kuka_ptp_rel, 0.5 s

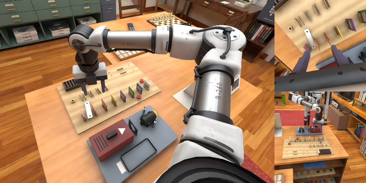R joints 47 101 -94 113 -81 82 -114, 690 76 146, 0 0 -100, -2 -100 0, 59. Torso joints 665. Base. Camera 289 61 578, 61 -27 -75, -31 -95 9

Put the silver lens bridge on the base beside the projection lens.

PTP_REL {A1 -2.96, A2 0.44, A3 -1.91, A4 -1.09, A5 -0.09, A6 -1.54, A7 22.29}
GRIP(107.2)
